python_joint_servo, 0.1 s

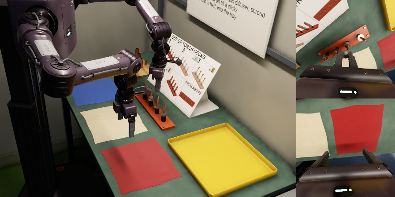R joints 78 60 -92 115 -81 -11 115, 400 -245 161, 0 0 -100, 49 -87 0, 110. L joints 91 19 -108 82 -72 3 148, 509 70 153, -1 0 -100, -10 -100 0, 17. Torso joints 847. Base. Camera 550 -1287 970, -5 84 -54, 100 8 3
right.servo_j([1.359, 1.047, -1.606, 2.013, -1.413, -0.193, 2.015])
right.gripper.move(0.110)
left.servo_j([1.580, 0.328, -1.886, 1.438, -1.263, 0.050, 2.590])
left.gripper.move(0.017)
torso.move(0.847)
base.move(0.000, 0.000, 0.000)

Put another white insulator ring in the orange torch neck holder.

right.servo_j([1.359, 1.046, -1.606, 2.014, -1.414, -0.193, 2.018])
left.servo_j([1.575, 0.301, -1.882, 1.408, -1.262, 0.053, 2.587])
left.gripper.move(0.015)
